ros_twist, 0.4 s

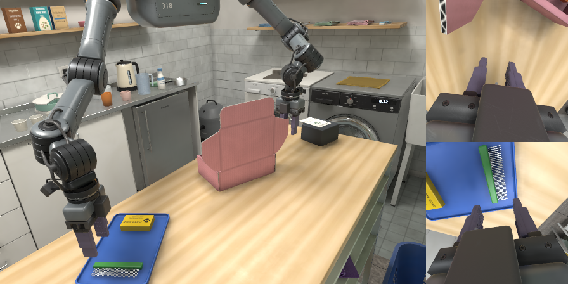R 517 -483 94, 0 0 -100, 82 -57 0, 54. L 337 266 125, 0 0 -100, -97 -24 0, 35. Base. Camera 1127 -501 559, -80 44 -40, 50 86 -6

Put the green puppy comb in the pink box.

right_twist: {linear: {x: 0.029, y: 0.041, z: -0.059}, angular: {x: 0.00, y: 0.00, z: 0.00}}
right_gripper: {position: 0.051}
left_twist: {linear: {x: 0.000, y: 0.000, z: 0.000}, angular: {x: 0.00, y: 0.00, z: 0.00}}
left_gripper: {position: 0.035}
cmd_vel: {linear: {x: 0.000, y: 0.000}, angular: {z: 0.000}}
